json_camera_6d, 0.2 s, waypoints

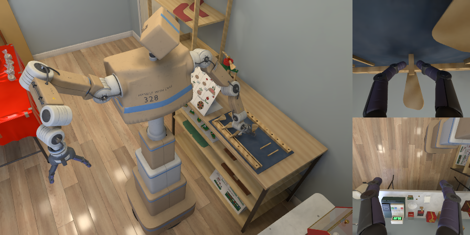R -425 221 1018, -2 69 72, 86 -35 36, 126, tips 0 -74 146, 0 74 147. L 552 105 1834, 61 25 75, -48 -63 60, 22, tips 0 20 146, 0 -19 146. Base. Camera 1417, 2 -70 -72
{"right": {"position": [-0.425, 0.221, 1.018], "rotation": [-0.506, -0.627, 0.592, 0.862, -0.354, 0.362], "gripper": 0.126, "thumb": [0.000, -0.074, 0.146], "index": [0.000, 0.074, 0.147]}, "left": {"position": [0.552, 0.105, 1.834], "rotation": [-0.625, 0.733, 0.271, -0.484, -0.635, 0.602], "gripper": 0.022, "thumb": [0.000, 0.020, 0.146], "index": [0.000, -0.019, 0.146]}, "base": [0.000, 0.000, 0.000]}

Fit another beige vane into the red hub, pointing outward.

{"right": {"position": [-0.425, 0.220, 1.019], "rotation": [-0.506, -0.627, 0.593, 0.862, -0.353, 0.362], "gripper": 0.126, "thumb": [0.000, -0.074, 0.146], "index": [0.000, 0.074, 0.147]}, "left": {"position": [0.552, 0.105, 1.833], "rotation": [-0.625, 0.732, 0.271, -0.484, -0.635, 0.602], "gripper": 0.008, "thumb": [0.000, 0.011, 0.146], "index": [0.000, -0.012, 0.147]}, "base": [0.000, 0.000, 0.000]}
